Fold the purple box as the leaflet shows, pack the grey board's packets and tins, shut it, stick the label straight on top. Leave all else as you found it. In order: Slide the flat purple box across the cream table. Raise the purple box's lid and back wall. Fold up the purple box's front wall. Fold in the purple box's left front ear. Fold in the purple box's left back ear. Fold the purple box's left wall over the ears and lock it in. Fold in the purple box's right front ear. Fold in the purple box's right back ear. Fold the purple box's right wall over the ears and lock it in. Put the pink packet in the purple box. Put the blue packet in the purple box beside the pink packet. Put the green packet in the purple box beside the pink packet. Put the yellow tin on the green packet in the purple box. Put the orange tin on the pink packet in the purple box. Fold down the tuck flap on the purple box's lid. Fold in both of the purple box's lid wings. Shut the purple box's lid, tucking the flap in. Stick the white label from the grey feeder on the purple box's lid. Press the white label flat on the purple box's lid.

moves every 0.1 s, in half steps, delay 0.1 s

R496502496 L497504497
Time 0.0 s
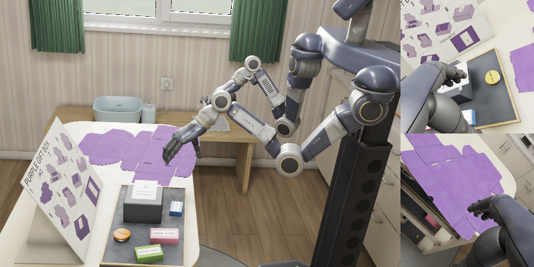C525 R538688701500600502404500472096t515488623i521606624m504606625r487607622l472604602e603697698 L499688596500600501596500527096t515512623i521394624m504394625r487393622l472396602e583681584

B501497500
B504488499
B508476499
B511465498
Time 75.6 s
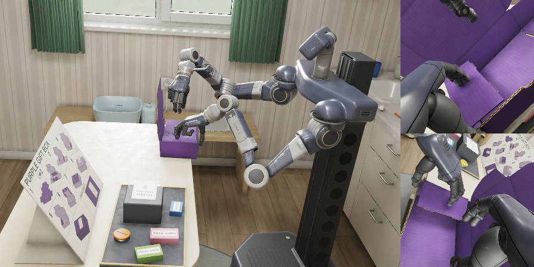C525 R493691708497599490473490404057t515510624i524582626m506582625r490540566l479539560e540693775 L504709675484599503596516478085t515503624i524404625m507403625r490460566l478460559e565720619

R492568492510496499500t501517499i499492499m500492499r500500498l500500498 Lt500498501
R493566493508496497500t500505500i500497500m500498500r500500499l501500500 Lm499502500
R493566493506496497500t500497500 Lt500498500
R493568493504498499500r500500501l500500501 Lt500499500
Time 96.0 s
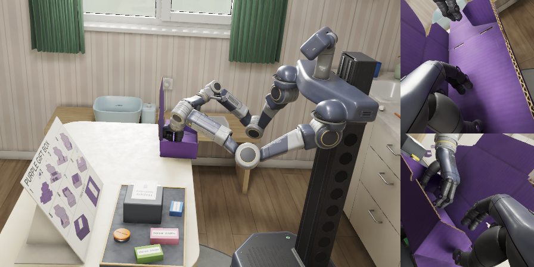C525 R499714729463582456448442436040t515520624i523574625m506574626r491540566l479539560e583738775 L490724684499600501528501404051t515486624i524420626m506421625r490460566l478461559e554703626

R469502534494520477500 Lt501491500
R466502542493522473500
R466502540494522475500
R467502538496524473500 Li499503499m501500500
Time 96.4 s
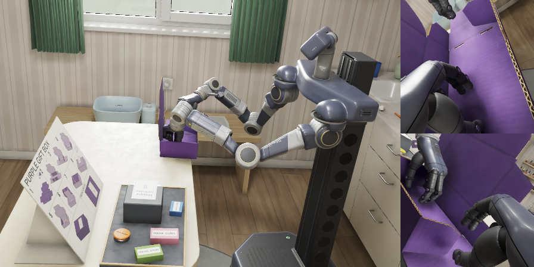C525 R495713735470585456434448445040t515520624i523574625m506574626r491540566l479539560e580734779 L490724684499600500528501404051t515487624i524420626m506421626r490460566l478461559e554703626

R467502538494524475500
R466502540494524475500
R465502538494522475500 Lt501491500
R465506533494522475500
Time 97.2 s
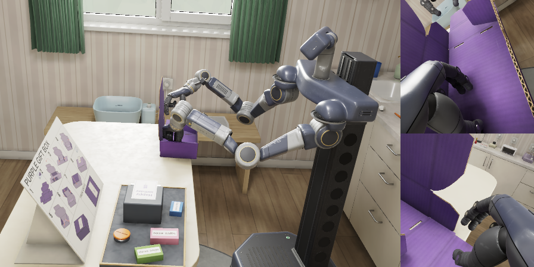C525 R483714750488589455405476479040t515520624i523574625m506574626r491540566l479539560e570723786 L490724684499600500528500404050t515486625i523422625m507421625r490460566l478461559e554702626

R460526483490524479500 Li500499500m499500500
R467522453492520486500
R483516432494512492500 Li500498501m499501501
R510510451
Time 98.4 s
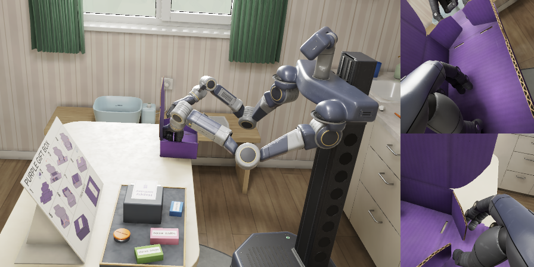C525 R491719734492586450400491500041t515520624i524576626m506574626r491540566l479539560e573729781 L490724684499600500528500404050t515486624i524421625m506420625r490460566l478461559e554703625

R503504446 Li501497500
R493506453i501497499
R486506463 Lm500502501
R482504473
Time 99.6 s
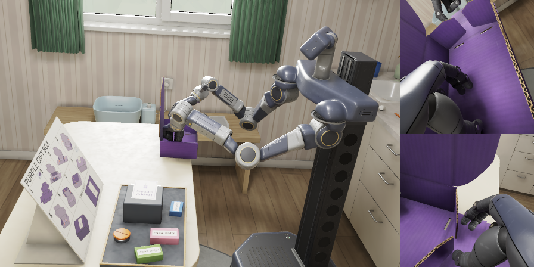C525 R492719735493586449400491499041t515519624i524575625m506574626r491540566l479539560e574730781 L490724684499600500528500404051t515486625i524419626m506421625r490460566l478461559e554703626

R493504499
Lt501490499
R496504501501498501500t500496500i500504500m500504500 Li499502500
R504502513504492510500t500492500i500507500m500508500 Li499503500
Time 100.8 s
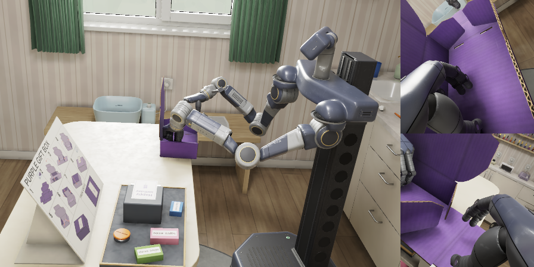C525 R501718749475587458414460469056t515512624i524582625m506582626r491540566l479539560e588736780 L490724684500600500528500404047t515483624i524420626m506422625r490460566l478461559e554702626

R525504534506480525500 L494486497t501497500
R535508538504482527500 L494452497500498500500t500506501i500501500
R542514542500486528500 L496422504500500500500t499509501i501498500m499499500e490462490
R545520545493488530500e534534432 L499424527501506501500i501497500m499500499
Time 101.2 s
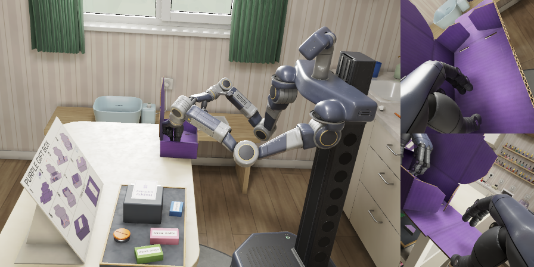C525 R506719756464583458427447457056t515512624i524582625m506582626r491540566l479539560e596740776 L490719684500600500529500404041t516478624i523424626m507421626r490460566l478461559e553700626

R548526548490488530500e517532426 L501442552503512500500
R548530548489488528500e510524439 L500468574504516499500
R547532544489488528500e508516458 L501490586504518501500
R534548531487490527500 L503500591504520501500
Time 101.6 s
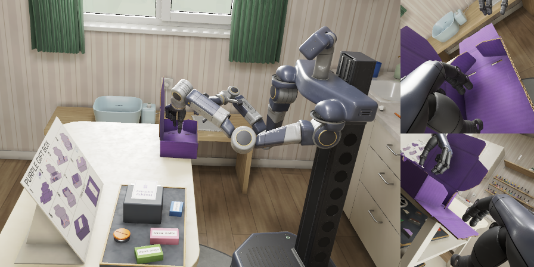C525 R518723767449568448448427456056t515512624i524582625m506582626r491540566l479539560e599746762 L492705697500600502520502402049t515485625i524421625m506421625r490460566l478461559e549690633

R520566517483494525500 L503500591504520501500
R504586499479496524500 L501500589507518501500
R493590487479498521500 L500500585507518501500
R492558489487500513500 L496500552
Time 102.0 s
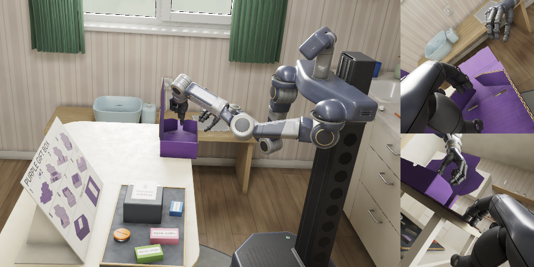C525 R522737769439548437466412466056t515512624i524582625m506582626r491540566l479539560e601748754 L495705717500600506505506400049t515485625i524421625m506421625r490460566l478461559e549683648

R496522496
L487502499
hold
hold
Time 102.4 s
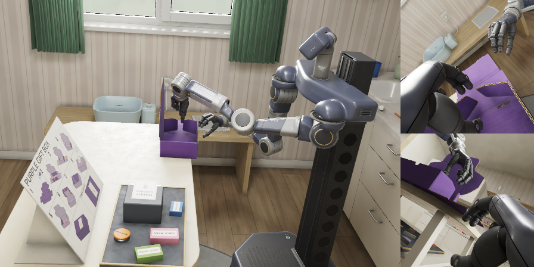C525 R521742768437543436469410469056t515512624i524582625m506582626r491540566l479539560e601749751 L495705721499600507502507400050t515485625i524421625m506421625r490460566l478461559e550680653

L489502503
R499502501 L492502503
R500502500 L492500503
L490500501
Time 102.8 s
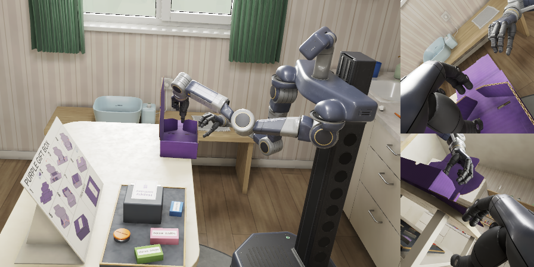C525 R521742769437544436469410469056t515512624i524582625m506582626r491540566l479539560e601749752 L496705722499600507502507400050t515485625i524421625m506421625r490460566l478461559e550681653

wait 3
Lt500503500i500496500m500499500
Lt500510501i499488501m500492501r500503509l500500502
Lt500519500i498481501m499483501r499490538l501500523
Lt500522498i497483499m498478500r497462553l498479545
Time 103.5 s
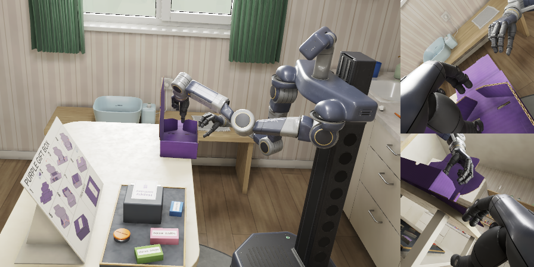C525 R522742769437544436469410469056t515512624i524582625m506582626r491540566l479539560e601749751 L496705722499600507502507400053t515487625i524418626m506420625r490460567l478461559e550681653

Lt500516497i498487497m498482499r498435541l492445541
Lt500509498r499445516l492441519
Ll496462499
Lr500490498l501485495
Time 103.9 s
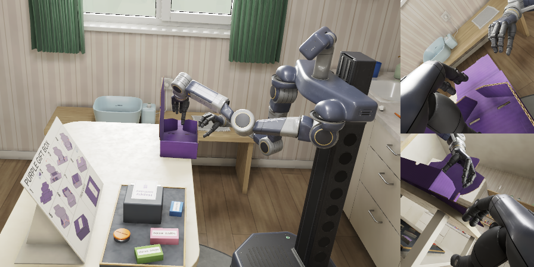C525 R522742769437544436469410469056t515512624i524582625m506582626r491540566l479539560e601749751 L496705722499600507502507400096t515511623i521400626m504395625r487403624l472413609e550681653

Ll501492496
Ll500495497
hold
hold
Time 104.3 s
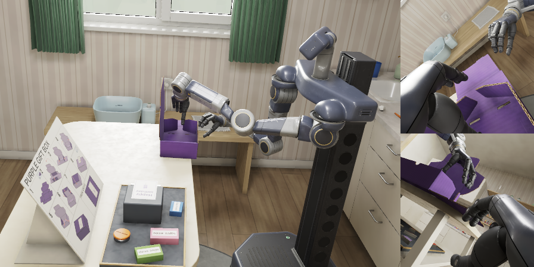C525 R522742769437544436469410469056t515512624i524582625m506582626r491540566l479539560e601749751 L496705722499600507502507400096t515513623i521399626m504394625r487394622l472397603e550681653

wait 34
L490502501
hold
hold
hold
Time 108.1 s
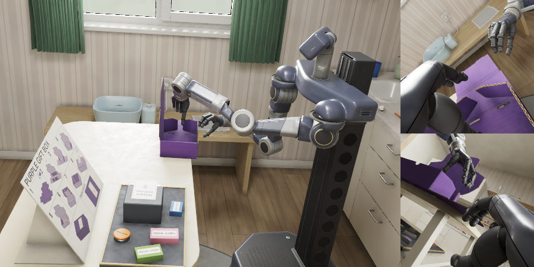C525 R522742769437544436469410469056t515512624i524582625m506582626r491540566l479539560e601749751 L496705722499600507502507400096t515513623i521399626m504394625r487394622l472396602e550681653

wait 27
L490522501t500497501i500497499m500502500r500502500l500502501
L490546501500502500500
L489554500l500502501
L489552500500500500500l500502501
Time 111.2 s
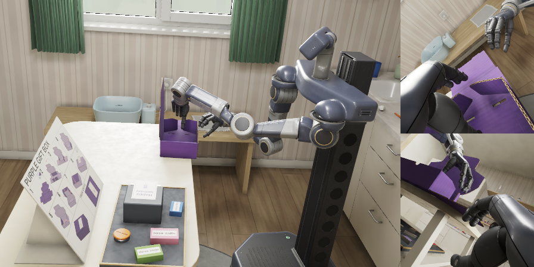C525 R522742769437544436469410469056t515512624i524582625m506582626r491540566l479539560e601749751 L496710722499600507502507400096t515510623i521399626m504396625r487395622l472397603e550684652

L490552501
L490550501l501501501
L490540501
L490528501l500499500
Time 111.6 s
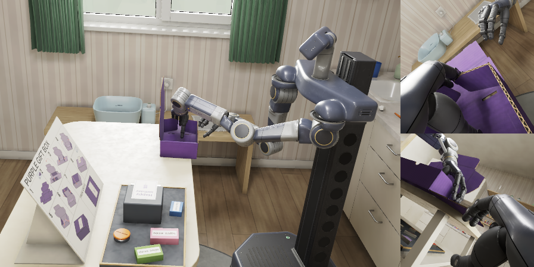C525 R522742769437544436469410469056t515512624i524582625m506582626r491540566l479539560e601749751 L496721722499600507502507400096t515510624i521398626m504396625r487396622l472399604e551691651

L490520501l499499499
L489520500t500498501i500501500m500503500r500503500l499500500
R490502493 L489520497t500490502i500502500m500502500l500501500
R483504486499500501500 L489518492r500505500l500502501
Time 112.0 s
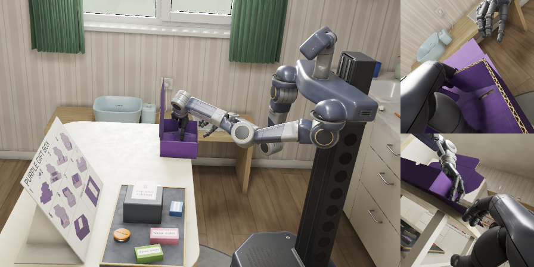C525 R522742769437544436469410469056t515512624i524582625m506582626r491540566l479539560e601749751 L496724722498600506502506400096t514511623i521401626m504398625r488397622l472400605e552693651

R479504482 L489518492
R479504482499500501500 L489518492504500499500
R479502484499500501500 L489518492t501494502e501528473
R479502484499500501500 L489518492e503526472
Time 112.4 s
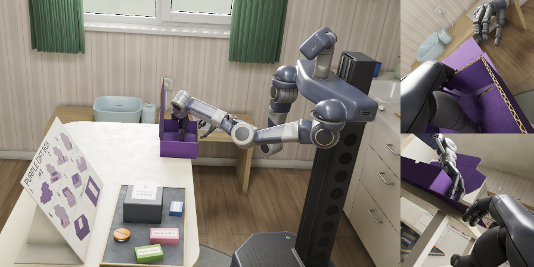C525 R518742765437542435470409470056t515512624i524582625m506582626r491540566l479539560e601749751 L496724721498600507502507400089t514505624i521404627m504398625r488401622l473403606e552694650

R479504484499500501500 L489520492
R482504484499500501500 L490520490
R487504490499500501500 L489522489504500499500
L489524489
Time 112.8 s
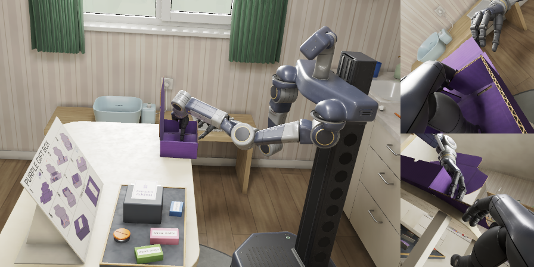C525 R514742762436541435471409471056t515512624i524582625m506582626r491540566l479539560e600749750 L496723720498600506501506400086t514502626i521404627m504398625r488401622l473403606e551694649

L487526487506500497500t501497500m500501500
R496502499 L487528487r500501500
L489530486i500497499
L489530486506500500500t501499500m500501500r500502500l500499500
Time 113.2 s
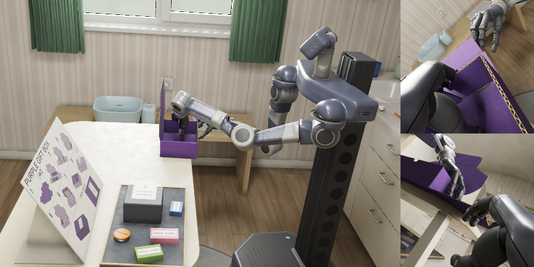C525 R514742762436541435472409471056t515512624i524582625m506582626r491540566l479539560e600749750 L496723718498600507501507400082t514499626i521404627m504399625r488402622l473403606e551694648

L489532486t502499500i500498499m500502500
L489534486
L489534486506500497500t501501500m500502500r500501500l500499499
R496498499 L489536486507500499500t501501500i501497499r500502500l500498499
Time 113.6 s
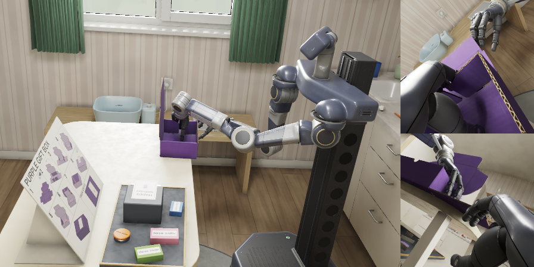C525 R514742762436541435472409471056t515512624i524582625m506582626r491540566l479539560e600749750 L496723717497600508501508400076t514494626i520407628m504400625r488403622l472402606e552696646

R494478497 L487538484507498499500m500502500l500497498
R496458496 L489540483i500497499l500503502
R496450493 L490540487506500497500t501503499i500498498r500501500l499496498
R494448489 Lm500502500r500502500
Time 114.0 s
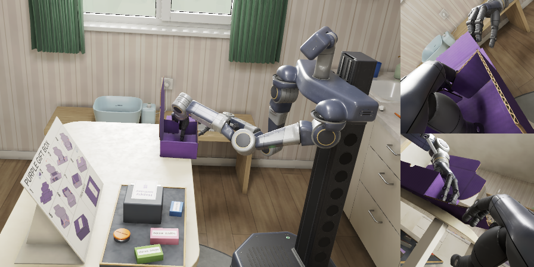C525 R514735761436541435472409471055t515512624i524582625m506582626r491540566l479539560e600749750 L496723716496599510501510401070t513490626i521407628m504402625r488405622l472401605e552697644

R494450483 Lt502503499i500500498m500503500r500503500l500498499
R493450479501498499500 Lt502500500i500504499m500505500r500506500l500498499
R492452475503494494500m500502500 L489538494t502498500i500506500m500506500r500506500
R490456470506490494500 L489538494t502497500i500506500m500506500r500506500
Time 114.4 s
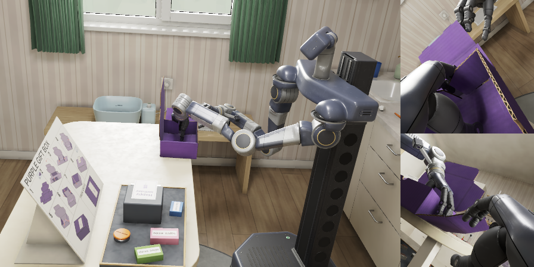C525 R514723757438542434471409469055t515512624i524582625m506581625r491540566l479539560e600749750 L496723715497599511501511401067t514489624i521409626m504407625r488410622l472396602e552698643

R487462465507486493500e499496524 Lt501496500i500505500m500505500r500505500
R484470459508482492500m500502500 Lt501496501i500504500m500504500r500504500
R482484459513480490500 Lt501495501i500504500m500504500r500504500
R479502459516478490500 Lt501494501i500504500m500504500r500504500
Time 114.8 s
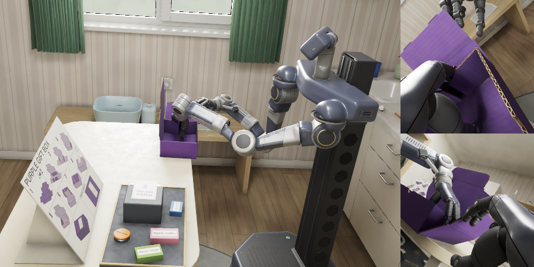C525 R513715749448550431470414460056t515511624i524581625m506583625r491540566l479539560e597748757 L496723715496599511501511401059t514488624i521415626m504413625r488416622l472395602e552698643

R480524466518482487500m500499500 Lt501494500
R484538473518486487500 Lt501493500i500503500m500503500r500502500
R490530484513492493500 Lr500502500
Ri500502500 Lt501493500i500502500m500502500r500502500
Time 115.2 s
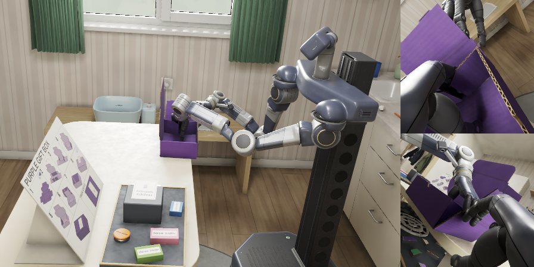C525 R511720742462563433469423445056t515511624i524581625m506583625r491540566l479539560e592745764 L496723715497599511501511401054t514487624i521418626m504417625r488420622l472395602e552698643

R494504500 Lt501492500i500502500m500502500r500502500
hold
Li500502500r500502500
Lt501492500m500501500
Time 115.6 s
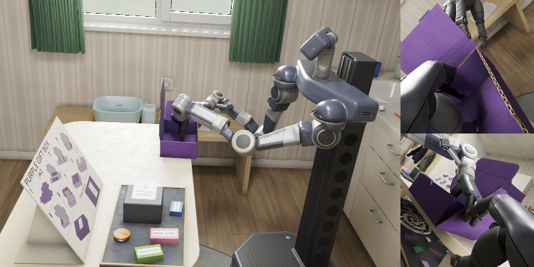C525 R511721742462564433469423444056t515511624i523582625m506582625r491540566l479539560e592745764 L496723714497599511501511401052t514486624i521420626m504419625r488421622l472395602e552698643

R493504499 Li500502500r500502500
R490504499 Lt501491500m500501500
Ri501503500 Lm500501500
Lr500502500
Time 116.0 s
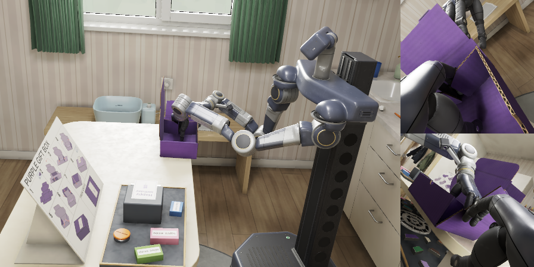C525 R510721742462564433469423444056t515511624i523582625m506582625r491540566l479539560e592745764 L496723714497599511501511401050t514486624i520422626m504420625r488423622l472395602e552698643

Lt501490500i500502500m500501500
Lt501488499i500503499m500502499
Lt501487499i500503499
Lt501486499i500503500m500502500
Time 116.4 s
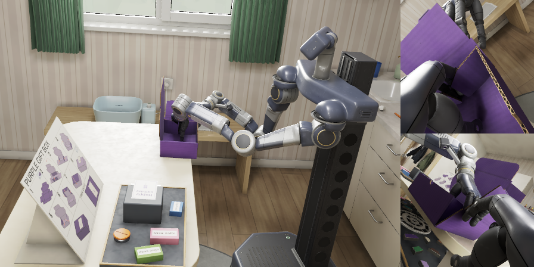C525 R510721742462564433469423444056t515511624i524582626m506582625r491540566l479539560e592745764 L496723714497599511501511401048t514485624i520423625m504422625r488424622l472395602e552698643

Ri500502500 Lt501485499i500503500
R496502496 Lt502484499i500504500m500502500r500502500
R494496486 Lt502483498i500505499m500503499l500501501
R493494479 Lt502483497i500505499m500503499r500503500
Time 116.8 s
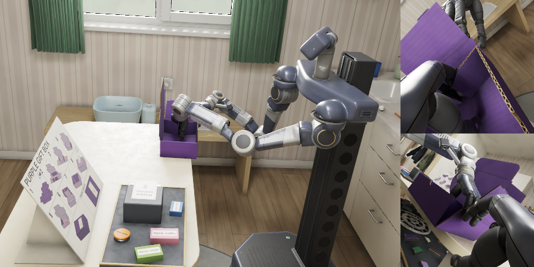C525 R510721741462564433469423444056t515511624i524583626m506582625r491540566l479539560e592745764 L496723714497599511501511401041t514481624i521426625m504424625r488425622l472395602e552698643

R493494476 Lt502484497i500505499m500503500r500503500
R492496477 Lt501493499i500502500r500503500
R493498484i500508500 Lt500502502r500504500
R494508500i500510500m500502500 Lt500506503i500499501l499498499
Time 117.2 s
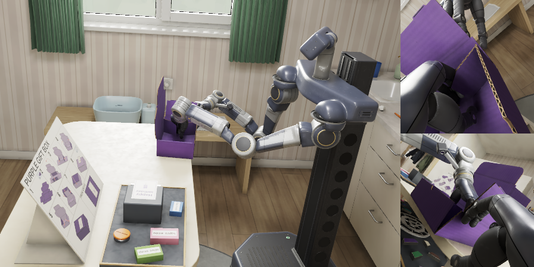C525 R510719738462564433469423445052t515511624i523577625m506581625r491540566l479539560e592745763 L495724714496599514502514401022t515466621i520430624m504427624r488428622l473398603e552700642

R494522523i500511500 Lt500507503r499503500
R493534538i501510500 L496528507i500499500r499501500l500499500
R494542540 L494526506500502497500t501511503i501497500m500498501r500496500l500508504
R494538528 L493526504503500497500t501516503i501493500m500495501r500491500l501513505
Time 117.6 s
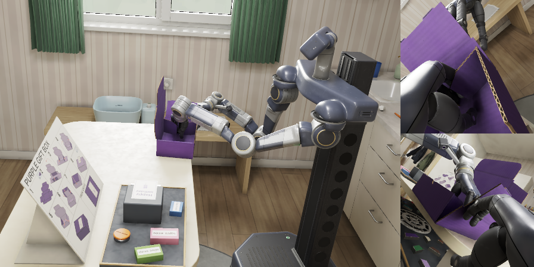C525 R509723743462564433469423444058t515511624i524587625m506582625r491540566l479539560e592745764 L496724715496599513501513401026t514468622i520428625m504427625r487431622l472398603e552699643

R496522513i500500499 L493524504506500497500t501519502i500491500m500491500l501514504
Ri500495500 L493524504t502518502i500494500m500495500r500492500l500512503
Ri500495500 L493524501504500499500t503523502i500492500m500493500r500491500l500506502
Ri500496501 L492522500506500497500t504523501i500496500m500496500r500494500l500504501
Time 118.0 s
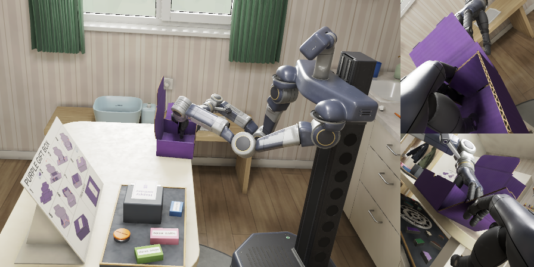C525 R509727746462564433469423444058t515511624i524585625m506582625r491540566l479539560e592745764 L496723717496599516501516401042t513477623i521419625m504420625r487420622l473414609e552700643

L492522497506500497500t504528500i500495500m500494500r500493500l500498501
L492522497504500499500t505528500r500496500l500498500
L492522497506498497500t505531498i500491500m500495500r500494500l500495499
L490522496507498499500t505531497i500489500m500495500r500495500l500496499
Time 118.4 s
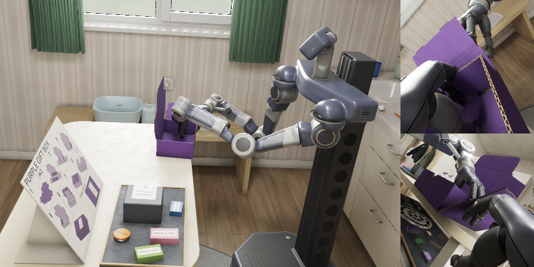C525 R510727746462564433469423444056t515511624i524583626m506582625r491540566l479539560e592745764 L496722718496598521501521402058t514487624i521416625m504413625r487412622l473413610e553701643

L492522494508500497500t505531495i500487499m500495500r500495500l500494498
L493522496510500499500t504529494i500486499m500494500r500494499l500493497
L492522497510498499500i500488499
L490522496510498499500t503519494i500488498m500495500r500495500l500493497
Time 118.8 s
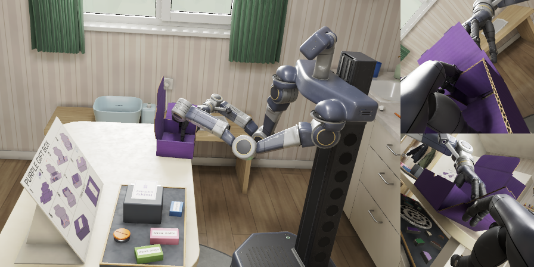C525 R510727746462564433469423444056t515511624i524583626m506582625r491540566l479539560e592745764 L496721719496596527501527404090t517510623i521404625m504406625r487405622l473408608e553702642

L492522497511500500500t502512495i500491498m500496500l499494497
L492520497513500499500t501510496i500491498m500495500r500495500l499493497
L492518497513500499500t500504498l499496498
L492514497511500500500t500499500i500501501
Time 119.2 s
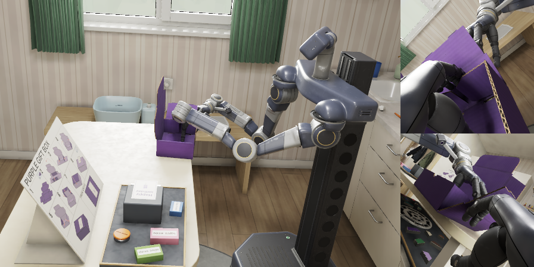C525 R509727746462564433469423444056t515511624i524583626m506582625r491540566l479539560e592745764 L496720720496595532501532405096t518521620i521393623m504401625r487401622l473403606e554705641

L492508497t499496501i500507502
L492500497t499493502i500507502
Rm501500500 L493492499t499492503i500504501
L492472500t498491503
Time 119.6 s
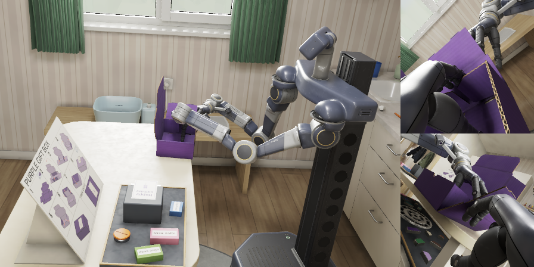C525 R509727746462564433469423444056t515511624i524583626m506582625r491540566l479539560e592745764 L496719719496593536501536407096t517517621i521398625m504400625r487398621l473401605e555706641

L492438500t498493503
L490432484496496499500t499489502i500509500m500508500r500508500l500507503
Rm499500500 L487460453486490494500t499487501i500513500m500512500r500512500l500511504e494484466
L483486429479484493500t500490500i500511500m500512500r500512500l500510503e494490452
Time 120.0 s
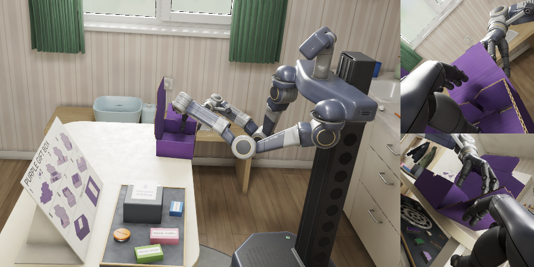C525 R509727746462564433469423444056t515511624i524583626m507582625r491540566l479539560e592745764 L496707717495594534504534406084t515504625i521405626m504404625r487403622l473406607e553701640

L482496422477484494500t500491499m500505500r500505500
L482496422476484493500t500497500i500505500m500505500r500505500l499499499
L482494425476482493500t500496500r500504500
L482494425476482493500t500496500i500502500m500502500
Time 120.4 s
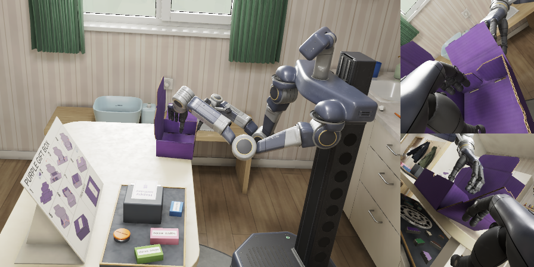C525 R509727746462564433469423444056t515511624i524583626m506582625r491540566l479539560e592745764 L493706699497599516518516403065t515494624i521414625m504414625r487413621l474417611e551697632

L482494422476484493500t501484499i500506500m500503499
L483496438480488494500t500499500i500501500m500501500
L489498469492494497500i500499500
hold
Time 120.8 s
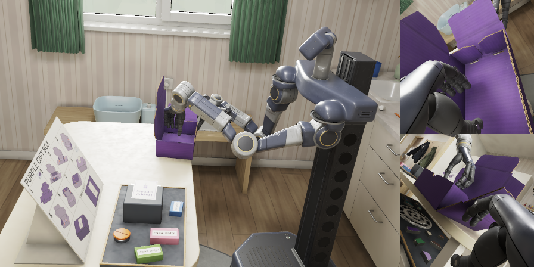C525 R509727746462564433469423444056t515511624i524583626m506582625r491540566l479539560e592745764 L491704685500600501528501404052t516484624i521418625m504417625r487415621l473417611e550692627

Lt500502500
L493502501
hold
L494502500500500500500
R499502499
